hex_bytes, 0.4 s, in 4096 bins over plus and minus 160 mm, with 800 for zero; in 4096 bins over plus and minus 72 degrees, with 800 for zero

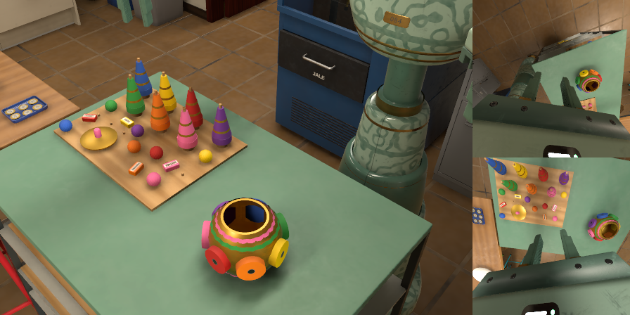R -199 426 913, 4 100 8, 92 0 -39, 36. L 344 409 567, 0 100 0, -98 0 -21, 40. Base. Camera 1700, -1 65 76, 100 2 0

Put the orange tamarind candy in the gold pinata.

800800800800800800AD381D7F67E98008067D8A3E800800800
